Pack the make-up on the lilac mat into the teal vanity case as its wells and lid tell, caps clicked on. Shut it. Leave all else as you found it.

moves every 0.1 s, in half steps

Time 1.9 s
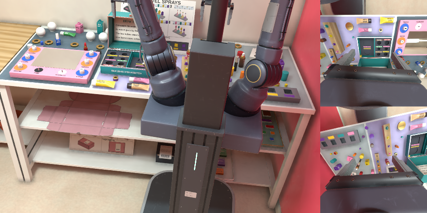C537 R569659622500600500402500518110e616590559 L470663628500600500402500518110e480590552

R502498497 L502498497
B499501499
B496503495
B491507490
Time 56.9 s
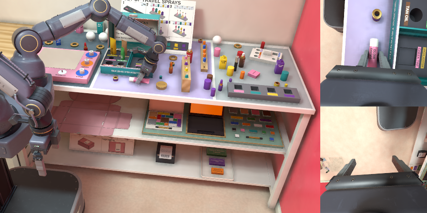C537 R423707445500600500507500600110e369591448 L483739617458591504508500600032e439650621

L497498501500500500497
hold
L498498499500500500497
hold
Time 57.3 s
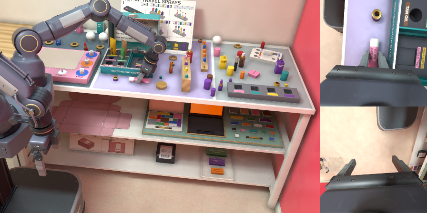C537 R423707445500600500507500600110e369591448 L483739617458590504508500600026e439650621

L498498499500500500497
hold
L499498502500500500497
hold
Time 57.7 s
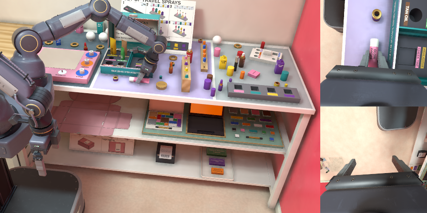C537 R423707445500600500507500600110e369591448 L483739617457590504508500600024e439650621

L498494499
L497476501499500497500
L493456503498494492500
L484434513499480480500
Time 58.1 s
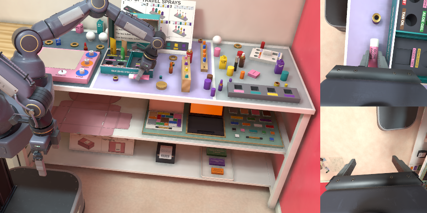C537 R423707445500600500507500600110e369591448 L483733617461592502505500600024e437646622

L475418524500466467500
L469412532504456457500
L469416532506454454500e385392525
L467424536511452454500
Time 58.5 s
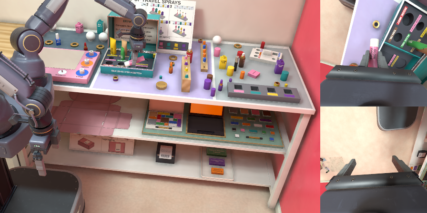C537 R423707445500600500507500600110e369591448 L477715624493600498473500596024e415622630

L467442536514454457500
L468458539517454459500
L466470545522454459500
L463484545527454463500
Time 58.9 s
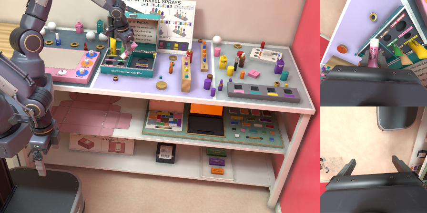C537 R423707445500600500507500600110e370591448 L470708633521596515442500582024e396605624

L463492545530454465500
L466496537527460470500
L468498534526462474500
L465502535529462478500
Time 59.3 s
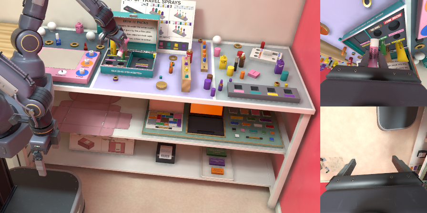C537 R423707445500600500507500600110e370591448 L462707641532585543421499561024e392599616

L463506538533462479500
L463510542535460480500
L459516545539456480500
L454520544544456481500
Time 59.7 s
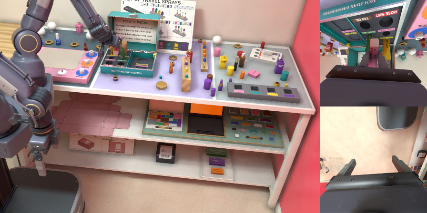C537 R423707445500600500507500600110e370591448 L454711650525565572406499534024e400602617

L453524543546456485500
L458524535538462489500
L470526524528474494500
L482524512514486497500
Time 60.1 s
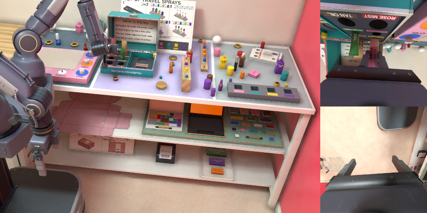C537 R423707445500600500507500600110e370591448 L447716657510544589401500512024e418616619

L491516503506494499500
hold
hold
hold
L498500499
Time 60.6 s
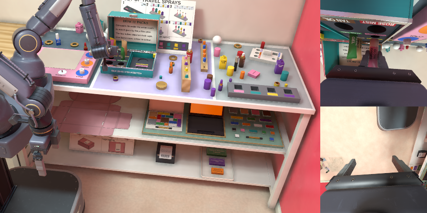C537 R423707445500600500507500600110e370591448 L446718657509543590400500510024e421619620

L498506499500498500500
L498510499
L498510499
L496508499
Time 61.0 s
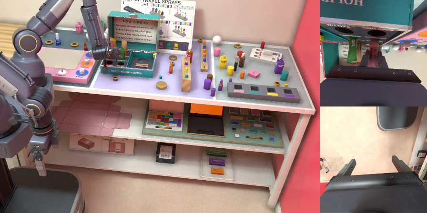C537 R423707445500600500507500600110e370591448 L446720657508543590400500509024e422620620

L497508501
L498510499
L498510499
L498508499
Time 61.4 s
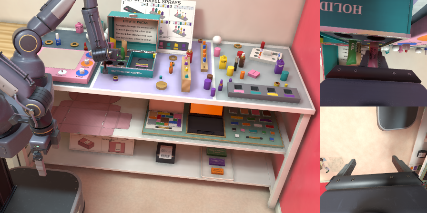C537 R423707445500600500507500600110e370591448 L446722657508543590400500509024e424622620

L498508499
L498510499
L498510499
L498508499
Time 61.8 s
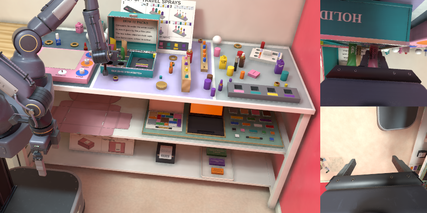C537 R423707445500600500507500600110e370591448 L446724657508543590400500509024e425624621

L497508501
L497506501
hold
hold
L498502499500500500540
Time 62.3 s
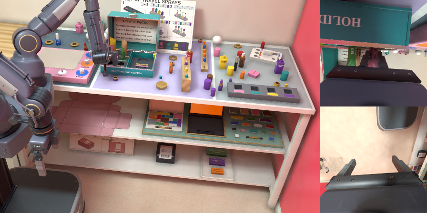C537 R423707445500600500507500600110e370591448 L446725657508543590400500509024e426626621

L498502499500500500540
L498502499500500500540
L500498500500500500533
hold
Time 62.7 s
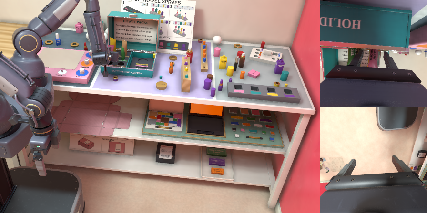C537 R423707445500600500507500600110e370591448 L446726657508542590400500509065e427626621

hold
L496496495
L496490481
L498482463
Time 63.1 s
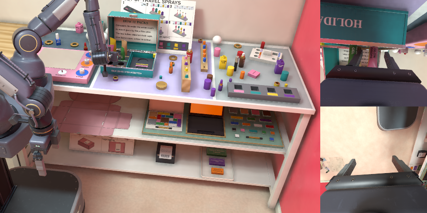C537 R423707445500600500507500600110e370591448 L446724654508543590400500509065e427625620

L506478447496500499500e495482485
L524480437484500502500e488474485
L561490432469502504500
L598500430453502505500
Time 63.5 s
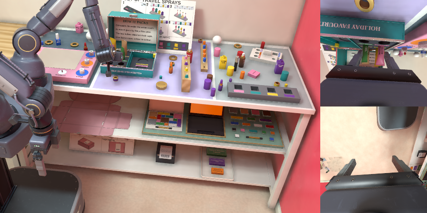C537 R423707445500600500507500600110e370591448 L455722640508557582401499510065e424620617

L616506433443504506500
L622506431442506505500
L624506431442506505500e506524520
L625506429439504505500e521546526
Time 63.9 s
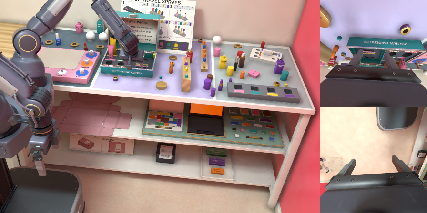C537 R423707445500600500507500600110e369591448 L482723625506586551401500513065e423620618

L620506433440504508500e534564525
L620504430442506508500e547580516
L610502434445506507500e554590505
L595504443452504507500e556592491
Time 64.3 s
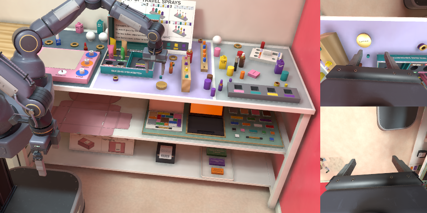C537 R423707445500600500507500600110e369591448 L507723611502599511401500517065e433635621

L559514465471502505500
L529522481484502502500
L509514494
L500504500498500499500
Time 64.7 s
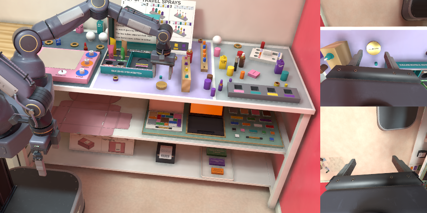C537 R423707445500600500507500600110e369591448 L513727607500600500402500518065e439646619

hold
L497498501
L498502499
L497518501
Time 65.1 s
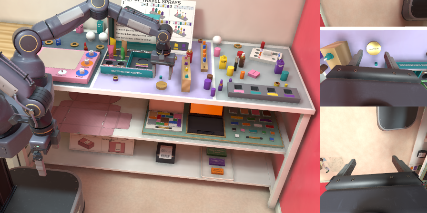C537 R423707445500600500507500600110e369591448 L513728607500600500402500518065e439646619

L497534501
L496542502
L496540502
L497534501
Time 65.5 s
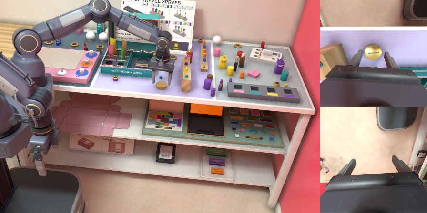C537 R423707445500600500507500600110e369591448 L513736607500600500402500518065e440650619

L500522500
L498512499
hold
hold
hold
